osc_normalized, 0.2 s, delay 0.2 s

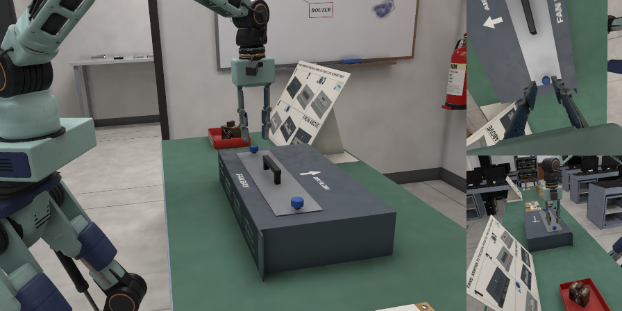R 539 158 62, 1 0 -100, -93 -36 -1, 38. Camera 657 -832 332, -17 93 -32, 99 16 -4

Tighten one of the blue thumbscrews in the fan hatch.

[0.002, -0.002, -0.002, -0.004, 0.004, 0.001, 0.45]
